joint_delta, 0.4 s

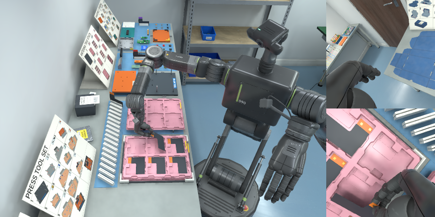R joints 104 79 -115 99 102 -78 72, 356 -392 92, -42 62 -66, 38 -53 -75, 0, tips 15 41 124, 24 51 125, 6 52 125, -10 43 56, -22 42 51. L joints 110 18 -53 56 57 -103 28, 606 165 488, 0 0 -100, -100 0 0, 96, tips 15 12 123, 21 -106 124, 4 -106 125, -13 -107 122, -28 -104 102. Torso joints 291. Base. Camera 1109 106 1095, -64 -37 -67, -53 85 4

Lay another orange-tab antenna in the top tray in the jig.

R491488496493497498516500t501511496i499494498m500495498r500500500l500500500 L500500500499500500500500 B500500500
